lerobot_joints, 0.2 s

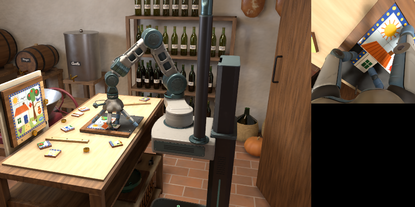R joints 69 -97 20 120 0 40 118, 412 1 858, -1 0 -100, 0 -100 0, 49, tips 0 -34 157, 122 0 140, 0 34 157, -124 0 138. Torso joints 570. Base. Camera -165 1301 1510, 24 -90 -35, -97 -26 0
{"j1.pos": 69.3, "j2.pos": -97.2, "j3.pos": 19.9, "j4.pos": 120.3, "j5.pos": -0.2, "j6.pos": 40.1, "j7.pos": 118.1, "grip.pos": 31, "thumb_x.pos": 0.0, "thumb_y.pos": -34.1, "thumb_z.pos": 157.3, "index_x.pos": 121.6, "index_y.pos": 0.0, "index_z.pos": 140.4, "middle_x.pos": 0.0, "middle_y.pos": 34.2, "middle_z.pos": 157.1, "ring_x.pos": -124.2, "ring_y.pos": 0.0, "ring_z.pos": 137.9, "t1.pos": 570.0, "forward.pos": 0.0, "left.pos": 0.0, "turn_left.pos": 0.0}

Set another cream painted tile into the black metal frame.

{"j1.pos": 69.3, "j2.pos": -97.3, "j3.pos": 19.9, "j4.pos": 120.3, "j5.pos": -0.2, "j6.pos": 40.1, "j7.pos": 118.1, "grip.pos": 23, "thumb_x.pos": 0.0, "thumb_y.pos": -35.1, "thumb_z.pos": 157.3, "index_x.pos": 120.6, "index_y.pos": 0.0, "index_z.pos": 140.4, "middle_x.pos": 0.0, "middle_y.pos": 35.2, "middle_z.pos": 157.1, "ring_x.pos": -123.2, "ring_y.pos": 0.0, "ring_z.pos": 137.9, "t1.pos": 570.0, "forward.pos": 0.0, "left.pos": 0.0, "turn_left.pos": 0.0}
